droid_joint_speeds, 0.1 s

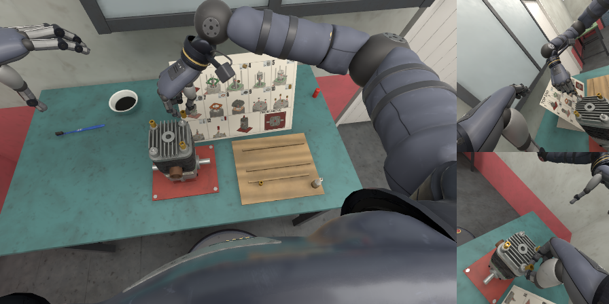R joints 71 30 -75 98 94 -66 -34, 469 2 286, -1 -1 -100, -11 99 -1, 1, tips 16 35 125, 16 60 125, 7 44 67, -10 41 59, -21 41 54. L joints 43 66 -30 114 105 -54 -26, 500 202 423, 21 -37 -91, -45 79 -42, 96, tips 15 23 117, 21 -116 117, 4 -117 119, -12 -118 115, -28 -114 94. Torso joints 768. Base. Head -16 63. Camera 111 -16 731, 43 -12 -89, -27 -96 0

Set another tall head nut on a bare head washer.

[-0.05, -0.04, -0.03, -0.03, -0.06, 0.04, -0.01, 1.00, 0.000, 0.000, 0.000, 0.000, 0.000, 0.000, 0.000, 0.000, 0.000, 0.000, 0.000, 0.000, 0.000, 0.000, 0.000, -0.01, 0.01, 0.01, 0.00, 0.01, 0.00, -0.01, 0.00, 0.000, 0.000, 0.000, 0.000, 0.000, 0.000, 0.000, 0.000, 0.000, 0.000, 0.000, 0.000, 0.000, 0.000, 0.000, 0.000, 0.000, 0.000, 0.00, 0.00, 0.00]
